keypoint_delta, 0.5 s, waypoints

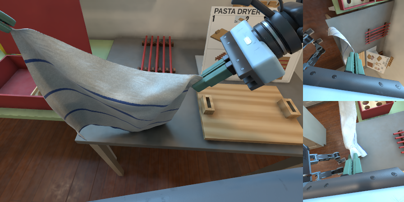R 100 221 212, -65 76 1, 4 2 100, 2. L -230 103 231, 33 88 34, 43 -46 78, 2. Base. Head -8 53. Camera 502, 0 80 60, 100 0 0

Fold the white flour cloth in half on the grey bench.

R502450491545531507545530498 L494578503498506487508499490 E500500
